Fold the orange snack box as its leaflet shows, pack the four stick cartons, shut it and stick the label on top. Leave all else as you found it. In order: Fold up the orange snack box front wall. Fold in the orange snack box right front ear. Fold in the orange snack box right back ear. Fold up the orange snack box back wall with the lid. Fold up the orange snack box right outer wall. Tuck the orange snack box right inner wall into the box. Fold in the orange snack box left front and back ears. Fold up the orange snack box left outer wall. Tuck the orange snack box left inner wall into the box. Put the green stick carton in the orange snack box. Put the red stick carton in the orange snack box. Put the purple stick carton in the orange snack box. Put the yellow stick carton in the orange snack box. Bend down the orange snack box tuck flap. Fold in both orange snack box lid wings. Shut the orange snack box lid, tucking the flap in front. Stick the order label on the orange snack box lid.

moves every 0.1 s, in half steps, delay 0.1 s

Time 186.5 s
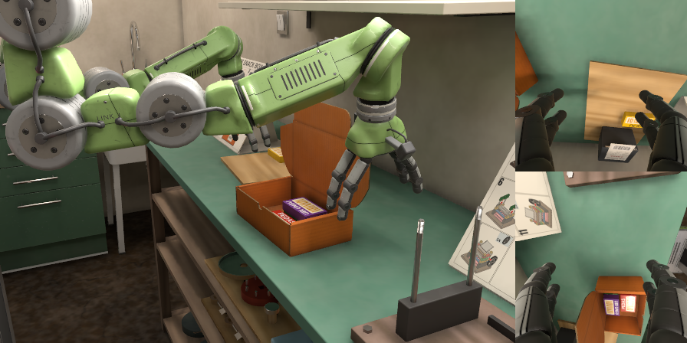C519 R549580451509597521408517465126t518426647i518574646m482574647r482426646e468538431 L498589578523597509460501591110t519563647i518437647m482438647r482562647e420546537

L553510621504504498500
L554510623502504499500
L553514619502506499500
L542528595
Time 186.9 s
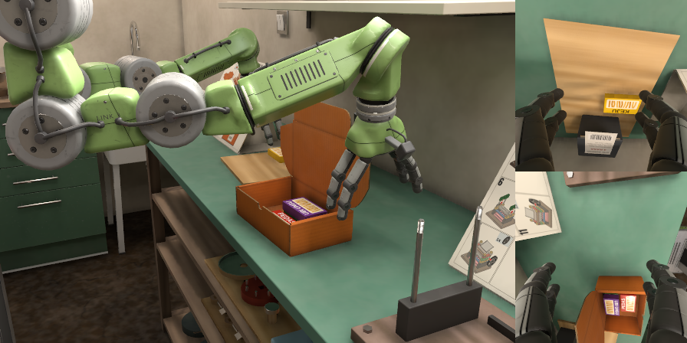C519 R549580451510597521408517465126t518426647i518574646m482574647r482426646e468538431 L509591603523597508463501593110t519563647i518437647m482438647r482562647e435539554

L528542566503504497500
L513532534
L503512512
hold
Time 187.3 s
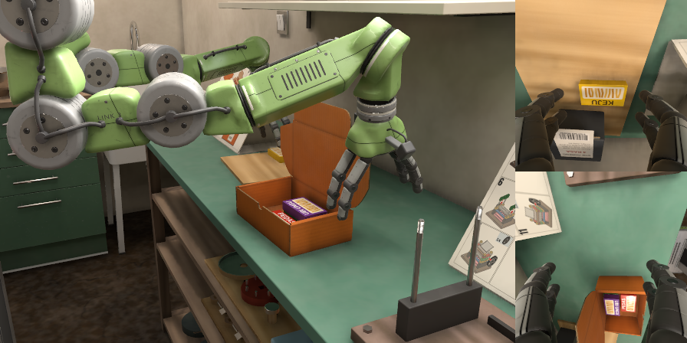C519 R549580451509597521408517465126t518426647i518574646m482574647r482426646e468538431 L514598615524597508466501594110t519563647i518437647m482438647r482562647e439537560

hold
hold
hold
L499500498
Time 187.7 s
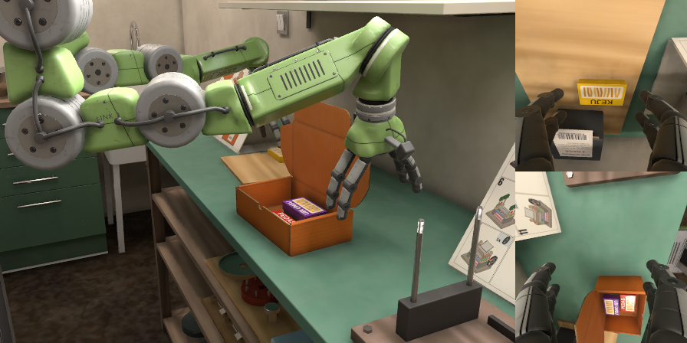C519 R549580451509597521408517465126t518426647i518574646m482574647r482426646e468538431 L514598615525597509466500594110t519563647i518437647m482438647r482562647e439537560

L500500496
hold
hold
hold
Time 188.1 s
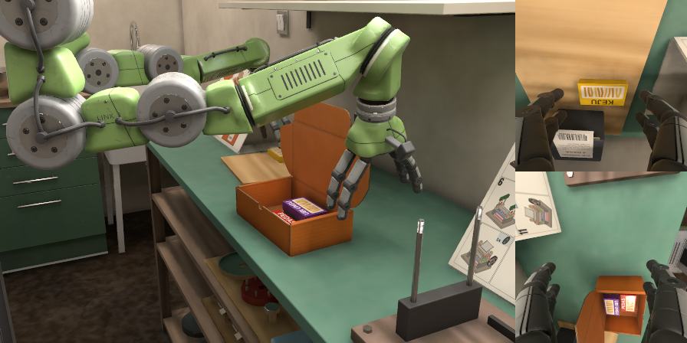C519 R549580451509597521408517465126t518426647i518574646m482574647r482426646e468538431 L515598615525597509466500594110t519563647i518437647m482438647r482562647e439538560

L506522504
L516544506
L516552506
L513540505
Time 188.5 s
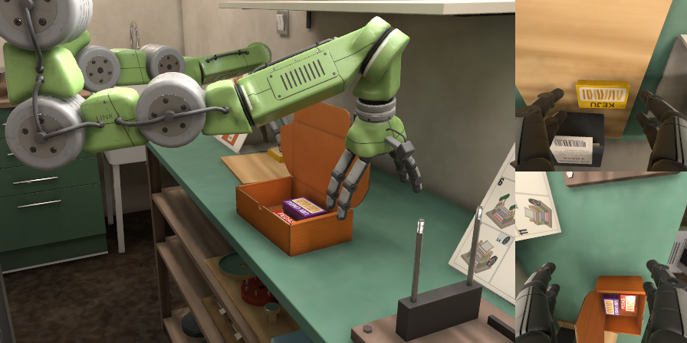C519 R549580451509597521408517465126t518426647i518574646m482574647r482426646e468538431 L517604616525597508466501594110t519563647i518437647m482438647r482562647e442538562

L508530503
L504518500
L500510500
L497502499
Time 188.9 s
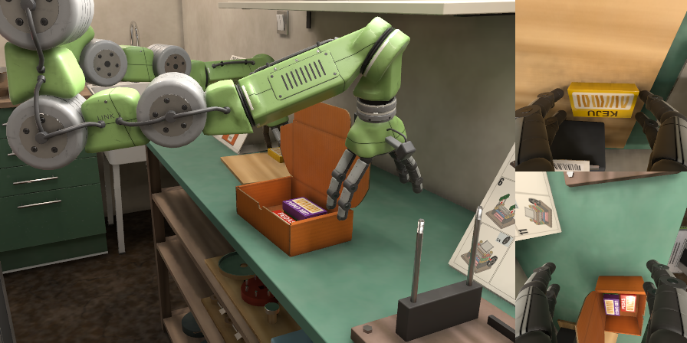C519 R549580451509597521408517465126t518426647i518574646m482574647r482426646e468538431 L519610617524597508466500594110t519563647i518437647m482438647r482562647e444538563

hold
hold
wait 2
L497496497
hold
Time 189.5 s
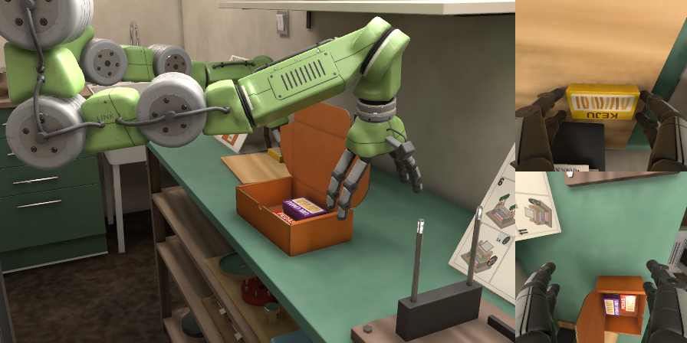C519 R549580451509597521408517465126t518426647i518574646m482574647r482426646e468538431 L519610617525597509466500594110t519563647i518437647m482438647r482562647e444538563

L497496497
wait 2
L497498499
Lt500494500i500505500m500504500r500494500
Lt500488500i500510500m500510500r500489500
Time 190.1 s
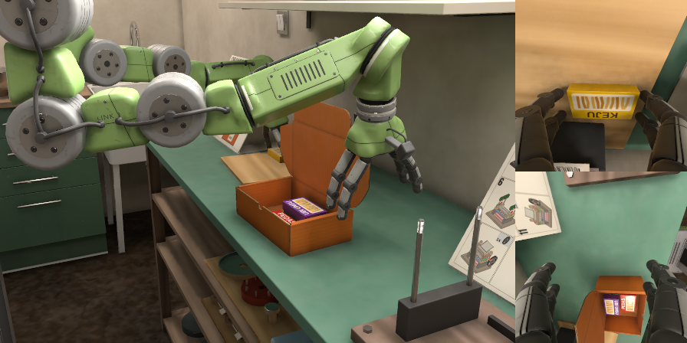C519 R549580451509597521408517465126t518426647i518574646m482574647r482426646e468538431 L519610617525597509466500594108t519562647i518438647m482439647r482561647e444538563

Lt500489499i500511499m500510499r500488500
Lt500492499i500511499m500510499r500489500
Lt500503500i500501500m500501500r500498500
Lt500502501i500506501m500506501r500493501
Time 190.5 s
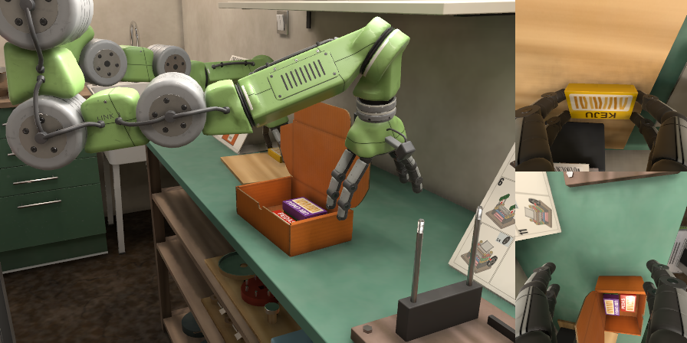C519 R549580451509597521408517465126t518426647i518574646m482574647r482426646e468538431 L519610617525597509466500594092t519554646i518446646m482446646r482553646e444538563

Lt500497501i500511501m500511501r500487500
Lt500494501i500515501m500514501r500484501
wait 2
L492482497i500512500
L484458494r500483500
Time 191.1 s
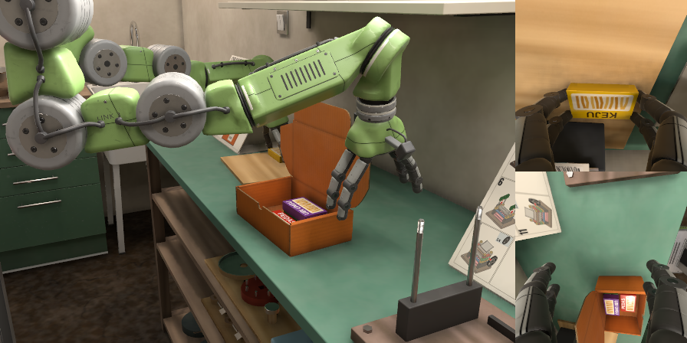C519 R549580451509597521408517465126t518426647i518574646m482574647r482426646e468538431 L519610617525597509466500594090t519554647i518449647m482448647r482554647e443538562

L477430489i500511500
L476410480501498502500
L466416456r500484500
L454446415500496500500
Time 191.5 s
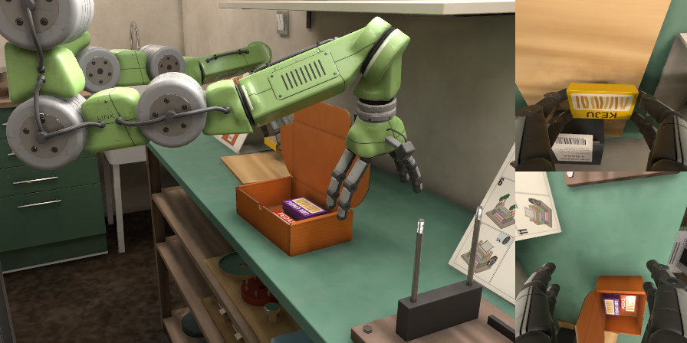C519 R549580451509597521408517465126t518426647i518574646m482574647r482426646e468538431 L515595614525596510465499594090t519554648i518449647m482448647r482553647e438537558

L444474383498494501500
L440484369498494501500
L440484369498494501500
L439486367496494502500
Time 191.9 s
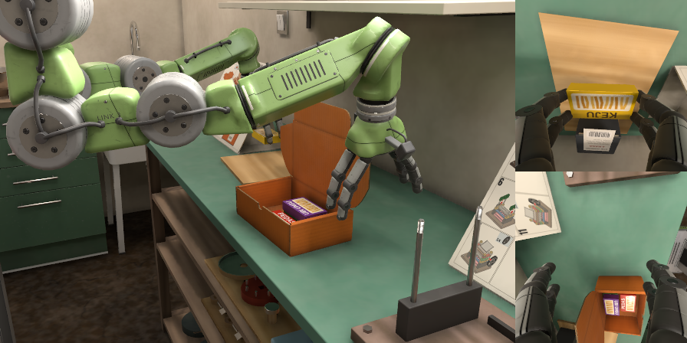C519 R549580451509597521408516465126t518426647i518574646m482574647r482426646e468538431 L504590591525596511461499592090t519554648i518449647m482448647r482554647e423545540

L440486369497494503500
L441488371499494503500
L450490373498494501500
L467494372496494502500
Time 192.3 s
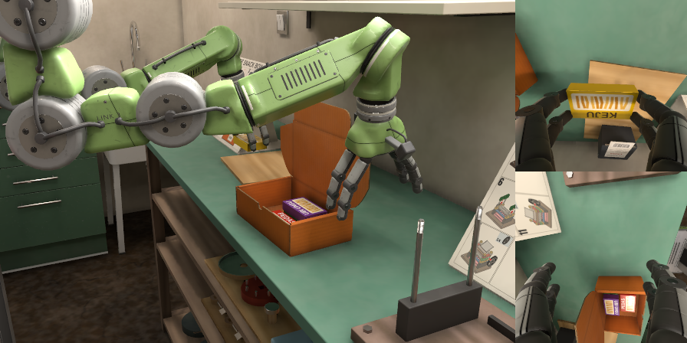C519 R549580451509597521408516465126t518426647i518574646m482574647r482426646e468538431 L492587565524596513457499590090t519554648i518449647m482448647r482554647e407547526

L492498374
L518504377
L539508379498500501500
L552508379
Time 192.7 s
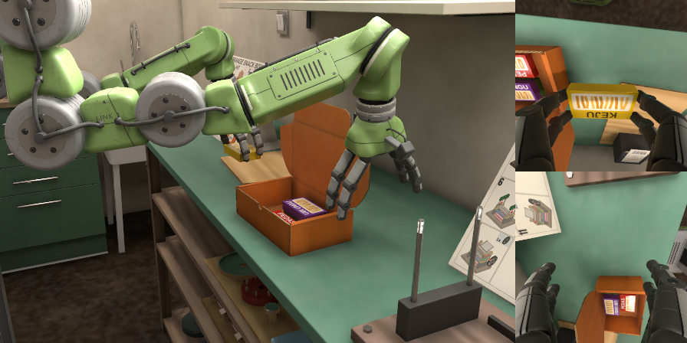C519 R549580451509597521408517465126t518426647i518574646m482574647r482426646e468538431 L492587540523596512455499589090t519554648i518449647m482448647r482553647e406548520

L557508379
L557508381
L555510380
L556510382
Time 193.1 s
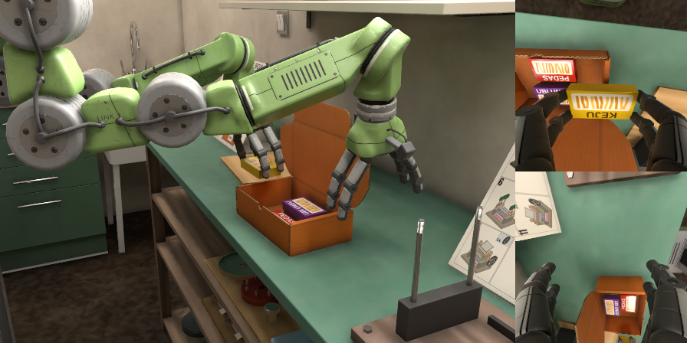C519 R549580451509597521408517465126t518426647i518574646m482574647r482426646e468538431 L504589516523597512455499589090t519554648i518449647m482448647r482553647e417546514

L544506405
L523502450
hold
hold
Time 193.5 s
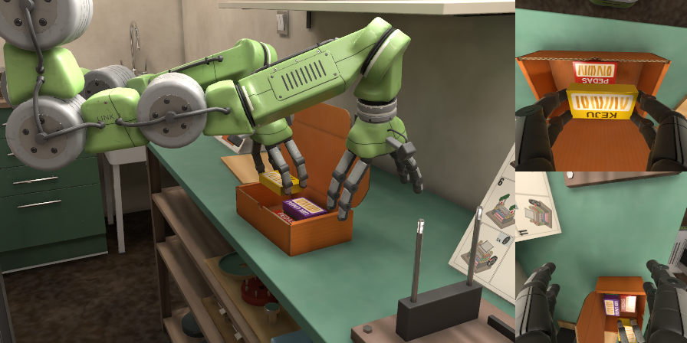C519 R549580451509597521408517465126t518426647i518574646m482574647r482426646e468538431 L512590500523597512455499589090t519554648i518449647m482448647r482553647e423544510

hold
hold
hold
L499500503
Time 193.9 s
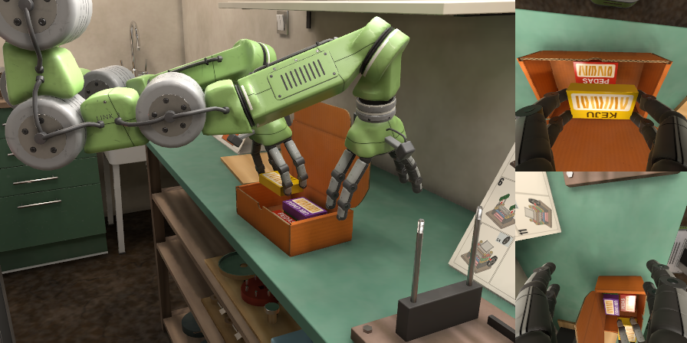C519 R549580451509597521408517465126t518426647i518574646m482574647r482426646e468538431 L512590501523597512455500589090t519554648i518449647m482448647r482553647e423544510

hold
hold
hold
L493526485
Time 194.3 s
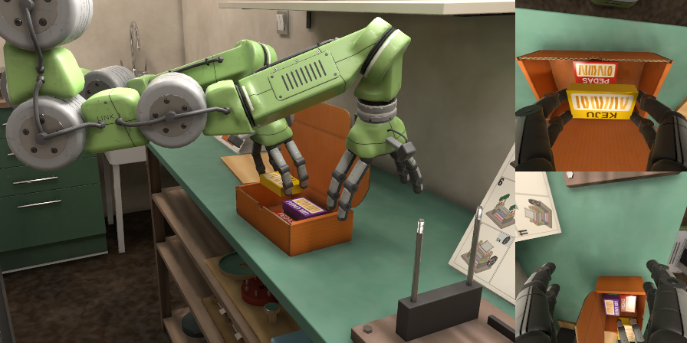C519 R549580451509597521408517465126t518426647i518574646m482574647r482426646e468538431 L512590501523597512455500589090t519554648i518449647m482448647r482553647e423544510

L491552471
L493570475
L497564488
L497552499
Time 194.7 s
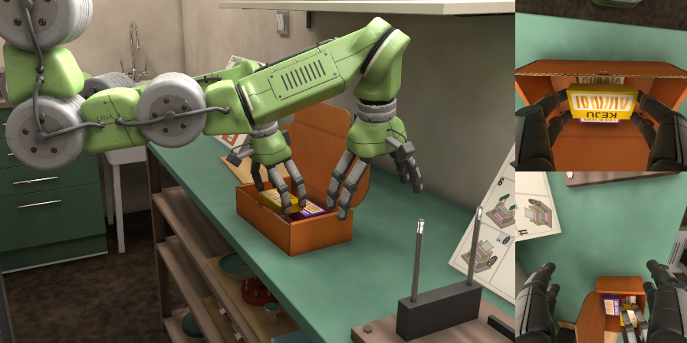C519 R549580451509597521408517465126t518426647i518574646m482574647r482426646e468538431 L511602496523597512455500589090t519554648i518449647m482448647r482553647e422549509

L496530502
L496514502
hold
hold
